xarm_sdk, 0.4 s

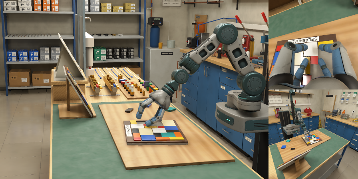R 615 109 59, 67 5 -74, -63 -48 -61, 55, tips 0 -37 158, 38 0 157, 0 37 157, -37 0 157. Base. Camera 1061 1698 563, -24 -95 -22, -97 24 1
arm.set_servo_cartesian([615.4, 108.6, 59.2, -140.8, -16.6, -66.0])
arm.set_gripper_position(291)
arm.move_thumb(0.0, -36.8, 157.7)
arm.move_index(37.6, 0.0, 157.4)
arm.move_middle(0.0, 37.0, 157.4)
arm.move_ring(-37.0, 0.0, 157.3)
base.move(0.0, 0.0, 0.0)

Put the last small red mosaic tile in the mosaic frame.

arm.set_servo_cartesian([615.9, 114.0, 59.3, -140.8, -16.6, -66.0])
arm.set_gripper_position(290)
arm.move_thumb(0.0, -36.7, 157.7)
arm.move_index(37.6, 0.0, 157.5)
arm.move_middle(0.0, 36.8, 157.4)
arm.move_ring(-36.8, 0.0, 157.4)
